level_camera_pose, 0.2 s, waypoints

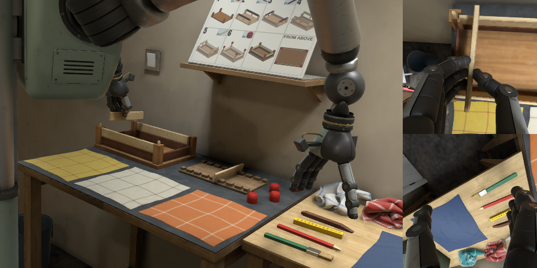R 290 312 825, 0 100 0, -47 0 88, 126, tips 0 -75 145, 23 74 147, 0 74 147, -23 74 147. L -280 337 1622, 17 92 34, 79 8 -61, 2, tips 0 12 144, 23 -8 146, 0 -8 146, -23 -7 146. Base. Camera 480, 2 24 97, 100 -9 0
R572578456500600500453500588126t500500500i500500500m500500500r500500500 L430584656517592534579508439002t500500500i500500500m500500500r500500500 B500500500

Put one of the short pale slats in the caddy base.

L422586662517592535579508440001t500479489i500511495m500512495r500512494
